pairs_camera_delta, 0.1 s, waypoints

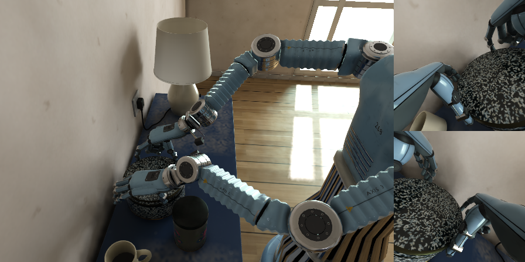R -143 97 946, -2 80 60, -100 -1 -2, 73, tips 16 23 126, 16 155 127, 7 69 81, -9 63 71, -21 60 62. L -164 202 808, -2 77 63, 98 13 -13, 108, tips 16 -22 126, 24 -155 127, 7 -155 127, -11 -156 122, -28 -155 103. Camera 776, 2 -77 -64

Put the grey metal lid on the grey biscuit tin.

R: position x=+0 y=+5 z=-7 rotation rx=+0.4 ry=+0.3 rz=-0.2 grip=-4 thumb thumb_x=+4 thumb_y=+0 thumb_z=+0 index index_x=+1 index_y=-6 index_z=+3 middle middle_x=+0 middle_y=+0 middle_z=-1 ring ring_x=+0 ring_y=+0 ring_z=+0 little little_x=+1 little_y=+0 little_z=+0 | L: position x=+1 y=-2 z=+6 rotation rx=+1.8 ry=-0.5 rz=-0.2 thumb thumb_x=+5 thumb_y=+0 thumb_z=+0 index index_x=+2 index_y=+2 index_z=+1 middle middle_x=+0 middle_y=+0 middle_z=+0 ring ring_x=+0 ring_y=+0 ring_z=+0 little little_x=+0 little_y=+0 little_z=+0
